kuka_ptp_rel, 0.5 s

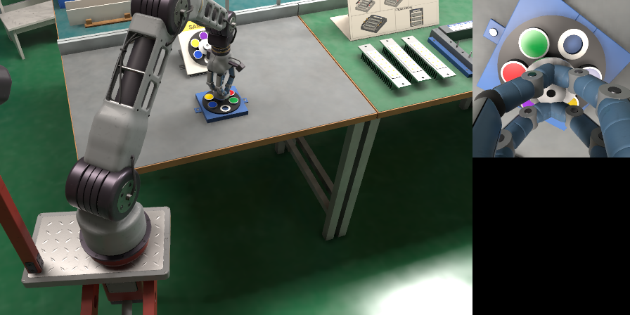R joints 28 43 86 0 51 -167, 861 -295 72, 0 0 -100, -76 65 0, 0, tips 20 -1 145, 18 5 146, -18 3 145, -18 -4 145. Torso joints 366. Base. Camera -435 -231 1084, 69 -6 -72, -8 -100 1

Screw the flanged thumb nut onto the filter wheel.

PTP_REL {A1 -0.03, A2 0.16, A3 0.47, A4 0.00, A5 -0.63, A6 0.03}
